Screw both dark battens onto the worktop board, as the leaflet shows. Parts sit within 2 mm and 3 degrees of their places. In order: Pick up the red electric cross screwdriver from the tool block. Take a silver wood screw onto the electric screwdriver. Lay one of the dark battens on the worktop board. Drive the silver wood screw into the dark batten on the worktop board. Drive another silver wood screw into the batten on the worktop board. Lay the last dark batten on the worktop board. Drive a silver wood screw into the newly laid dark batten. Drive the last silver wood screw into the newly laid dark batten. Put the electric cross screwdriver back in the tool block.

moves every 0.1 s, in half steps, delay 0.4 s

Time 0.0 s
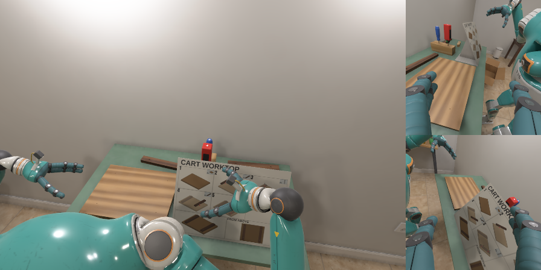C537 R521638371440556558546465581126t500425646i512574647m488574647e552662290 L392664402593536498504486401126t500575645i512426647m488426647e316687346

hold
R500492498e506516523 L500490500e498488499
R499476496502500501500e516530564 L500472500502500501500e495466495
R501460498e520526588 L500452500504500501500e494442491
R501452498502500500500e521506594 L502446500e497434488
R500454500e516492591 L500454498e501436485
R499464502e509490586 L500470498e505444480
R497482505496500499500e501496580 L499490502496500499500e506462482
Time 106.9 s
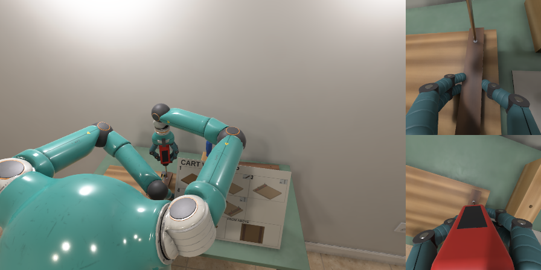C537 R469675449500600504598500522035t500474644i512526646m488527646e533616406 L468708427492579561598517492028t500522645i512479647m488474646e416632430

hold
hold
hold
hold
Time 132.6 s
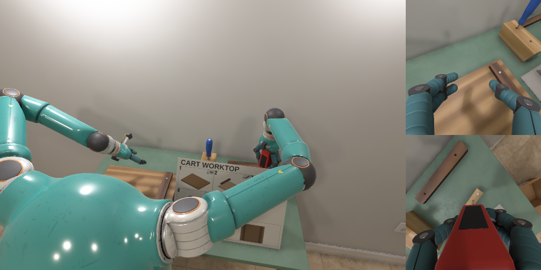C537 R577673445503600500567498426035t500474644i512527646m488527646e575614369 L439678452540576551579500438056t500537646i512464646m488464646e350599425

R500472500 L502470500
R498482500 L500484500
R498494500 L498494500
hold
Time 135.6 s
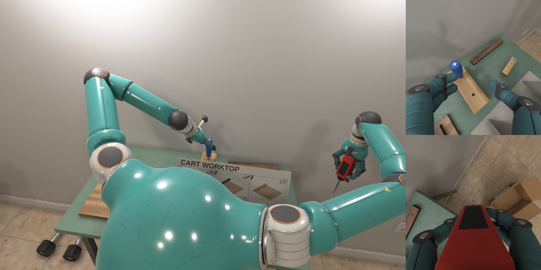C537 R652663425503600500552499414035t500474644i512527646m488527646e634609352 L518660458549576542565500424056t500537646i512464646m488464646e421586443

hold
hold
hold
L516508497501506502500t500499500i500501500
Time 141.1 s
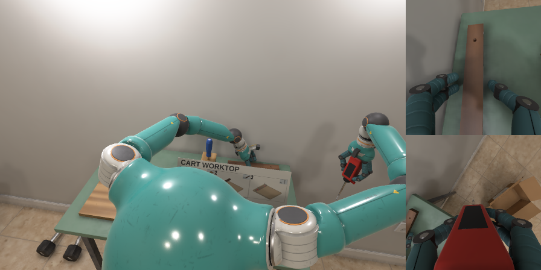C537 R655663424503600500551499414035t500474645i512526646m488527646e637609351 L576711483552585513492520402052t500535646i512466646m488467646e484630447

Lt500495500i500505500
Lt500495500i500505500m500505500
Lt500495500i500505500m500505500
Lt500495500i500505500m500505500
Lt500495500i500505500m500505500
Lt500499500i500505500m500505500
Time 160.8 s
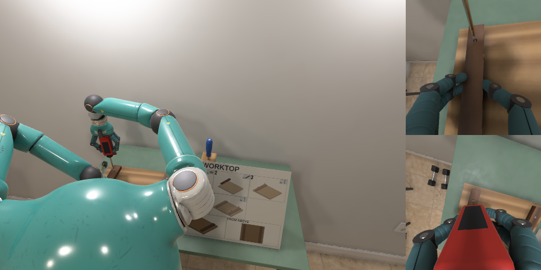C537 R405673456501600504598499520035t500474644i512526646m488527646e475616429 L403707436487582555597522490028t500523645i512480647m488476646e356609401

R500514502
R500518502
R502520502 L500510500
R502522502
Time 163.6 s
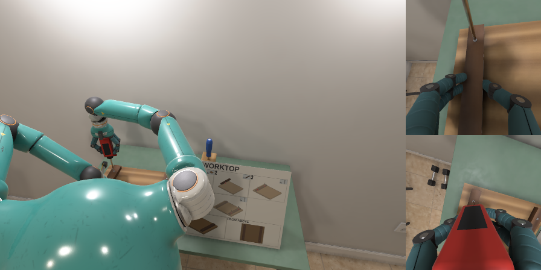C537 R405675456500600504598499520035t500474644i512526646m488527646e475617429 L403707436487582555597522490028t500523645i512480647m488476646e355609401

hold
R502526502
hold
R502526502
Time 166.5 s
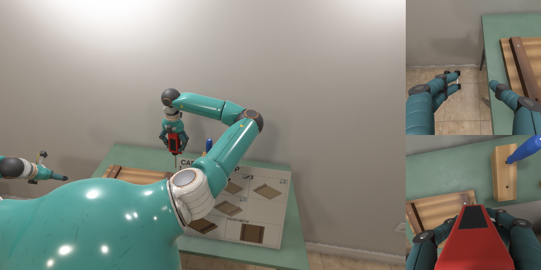C537 R486660451501600503596499473035t500474644i512527646m488527646e552606416 L354685427510578561598504479056t500537645i512464647m488464646e311597342

R606502493498518500500
R606504493500518498500 L500502500
R604506492500518498500
R604506492500516500500
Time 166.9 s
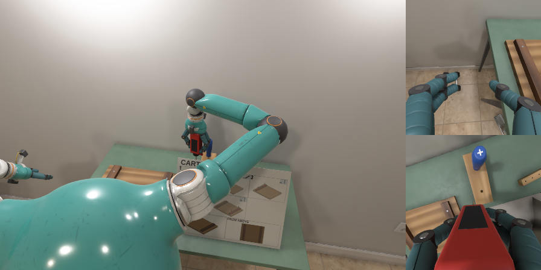C537 R506660450502600502592499462035t500474644i512527646m488527646e563604406 L344684425515577562597500477056t500537645i512464647m488464646e310596334

R606506493500516500500
R607506491500518500500
R605506490498518498500
R604506492498518498500
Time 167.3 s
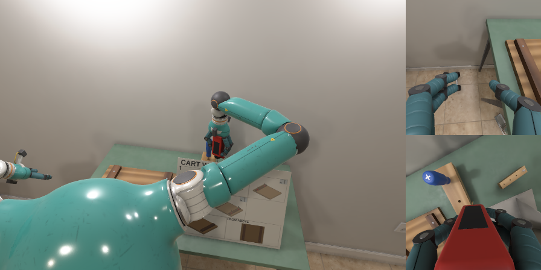C537 R529661448502600502586499450035t500474644i512527646m488527646e573599390 L344684425515577562597500477056t500537645i512464647m488464646e310596333

R604506492500518500500
R607506491500518500500
R604508492500516498500
R598512493500516498500
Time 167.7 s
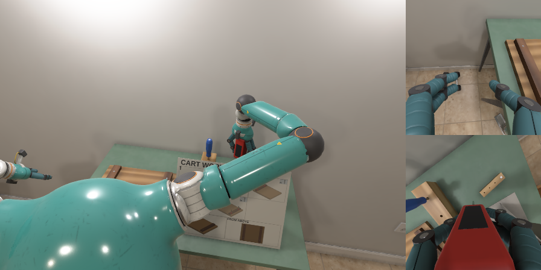C537 R555663446503600501578498438035t500474644i512527646m488527646e577594375 L344684425515577562597500477056t500537645i512464647m488464646e310596334

R583516494500514498500
R554524496500510500500
R525530497
R506520499
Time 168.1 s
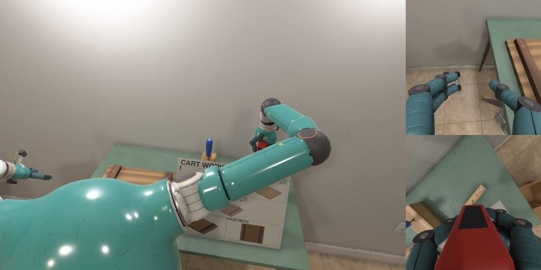C537 R575664445503600501571499429035t500474644i512527646m488527646e577592371 L344684425515577562597500477056t500537645i512464647m488464646e310596334

R498506500500500498500
hold
hold
hold
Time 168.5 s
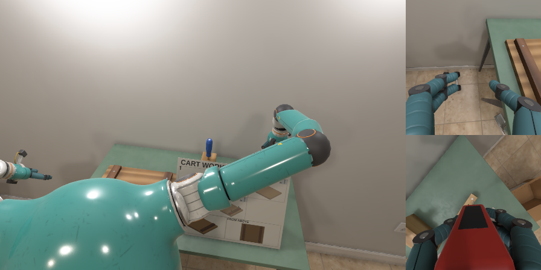C537 R585670444502600500566499425035t500474644i512527646m488527646e578592371 L344684425515577562597500477056t500537645i512464647m488464646e310596334

hold
R500500500
R501506504
R501512506
R499514506
R499514504
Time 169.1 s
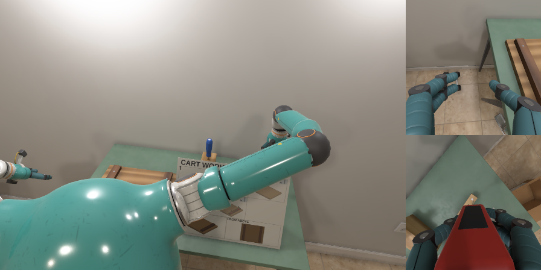C537 R585670444503600501566499425035t500474644i512527646m488527646e578592371 L344684425515577562597500477056t500537645i512464647m488464646e310596334

R500512500
R500510500
R500510500
R500512500
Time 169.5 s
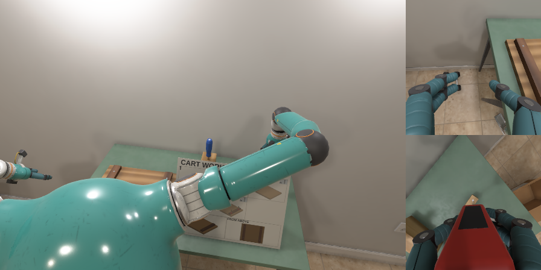C537 R585673445503600501566498425035t500474644i512527646m488527646e578593373 L344684425515577562597500477056t500537645i512464647m488464646e310596334

hold
hold
hold
hold
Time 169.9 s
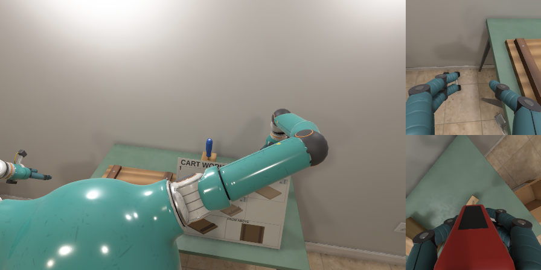C537 R585675445503600501566499425035t500474644i512527646m488527646e578594374 L344684425515577562597500477056t500537645i512464647m488464646e310596334

hold
hold
hold
hold
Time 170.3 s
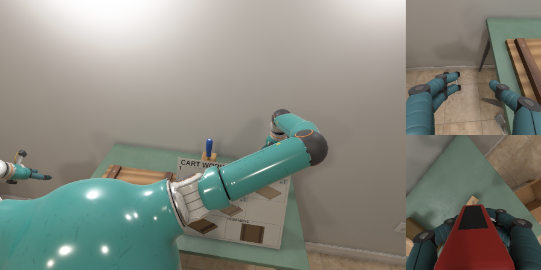C537 R585675445503600501566499425035t500474644i512527646m488527646e578594374 L344684425515577562597500477056t500537645i512464647m488464646e310596334

hold
hold
hold
hold
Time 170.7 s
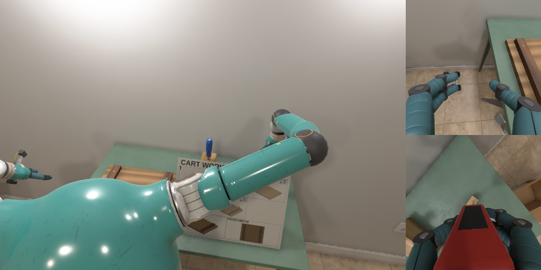C537 R585675445503600501566498425035t500474644i512527646m488527646e578594374 L344684425515577562597500477056t500537645i512464647m488464646e310596334

R500494500
R500480500
R500466500
R500460500
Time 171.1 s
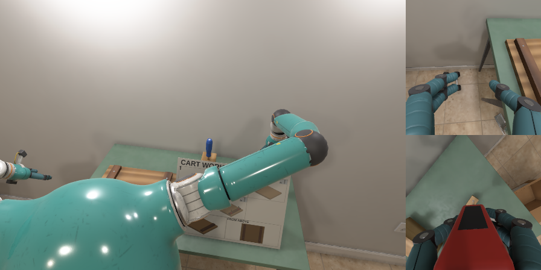C537 R585675445503600501566498425035t500474644i512527646m488527646e578594374 L344684425515577562597500477056t500537645i512464647m488464646e310596334

R498458500
R496462499
R486466499500496500500
R467470499500492500500
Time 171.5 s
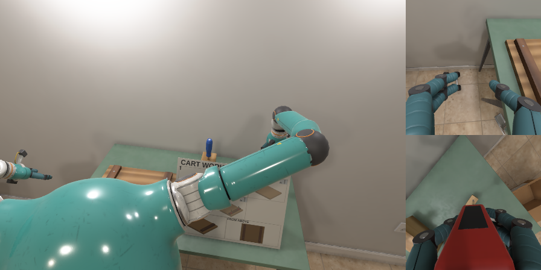C537 R585671445503600501566498425035t500474644i512527646m488527646e578593373 L344684425515577562597500477056t500537645i512464647m488464646e310596334

R439474497500486500500
R415476496500480500500
R400476496500476500500
R395476495500476500500
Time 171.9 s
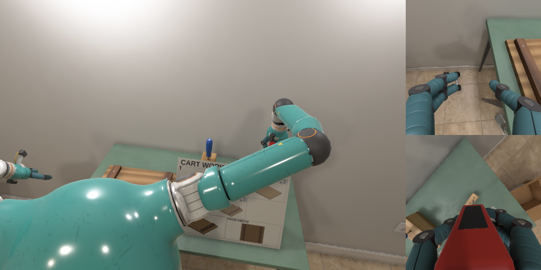C537 R583663445503600501568499426035t500474644i512527646m488527646e577592371 L344684425515577562597500477056t500537645i512464647m488464646e310596334

R393476495500474502500
R395476495500474502500
R395476495500476502500
R393476495500476500500
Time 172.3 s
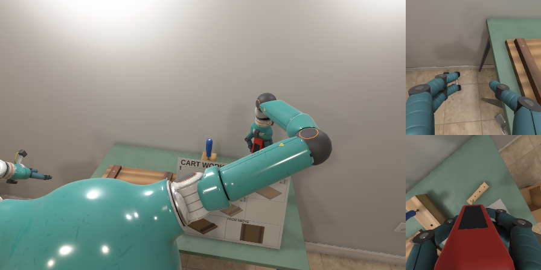C537 R564658444503600502578498438035t500474644i512527646m488527646e577590370 L344684425515577562597500477056t500537645i512464647m488464646e310596334

R393476495500474500500
R395474495500474502500e482520562
R395474495498474502500e477522569
R395476495500474500500e467520575
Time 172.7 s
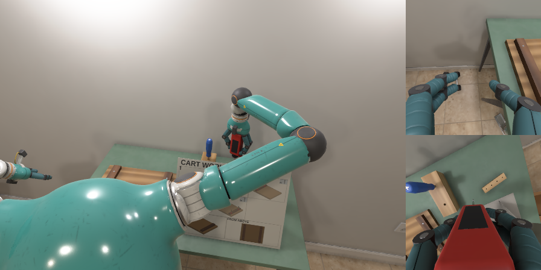C537 R538652443503600502590498456035t500474644i512527646m488527646e576594378 L344684425515577562597500477056t500537645i512464647m488464646e310596334

R393486491498474500500e458524581
R392480488500474502500e450516577
R392486486500474502500
R393492483500476500500
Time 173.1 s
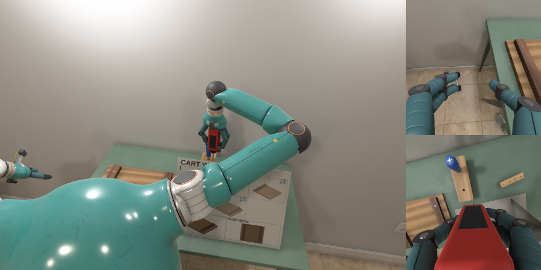C537 R515647441503600502597498474035t500474644i512527646m488527646e571599393 L344684425515577562597500477056t500537645i512464647m488464646e310595334

R394498481500474500500
R393500476500474502500
R395506473500474502500
R396510471500474500500
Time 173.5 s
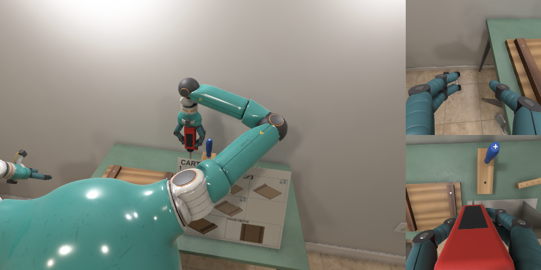C537 R492645438502600503600498493035t500474644i512527646m488527646e558602410 L344684425515577562597500477056t500537645i512464647m488464646e310595334

R398514469500474500500e412506546
R399516467500476502500e412490536 Le499506496
R399516465500476502500e412482530
R399518465500474502500e404492526
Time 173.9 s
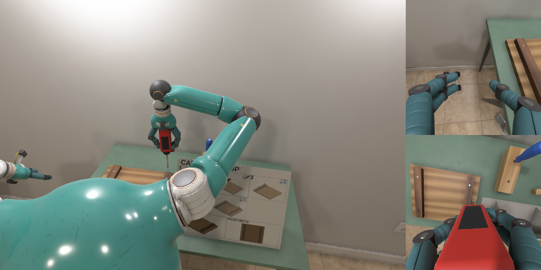C537 R472646433502600503599498511035t500474644i512527646m488527646e545605421 L344684425515577562597500477056t500537645i512464647m488464646e310595334

R399516467500474502500
R399516467500474500500
R399516465500474500500
R399516465502476502500
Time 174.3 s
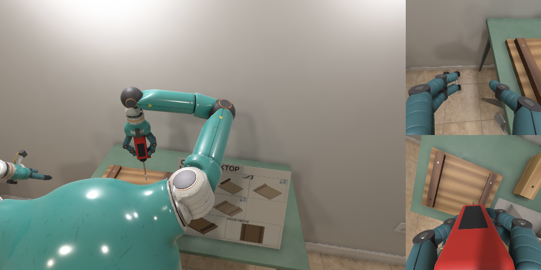C537 R449650426501600503595498530035t500474644i512527646m488527646e525604429 L344684425515577562597500477056t500537645i512464647m488464646e310596334

R401516466502476502500
R403518468500474500500
R406520469500476500500
R418524474500480502500
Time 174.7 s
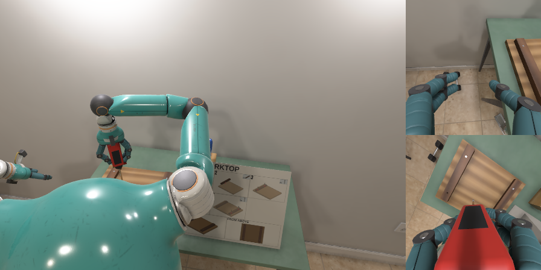C537 R427654419501600503588498548035t500474644i512527646m488527646e502605433 L344684425515577562597500477056t500537645i512464647m488464646e310596334

R449530482500486502500
R479532493
R497522497
hold
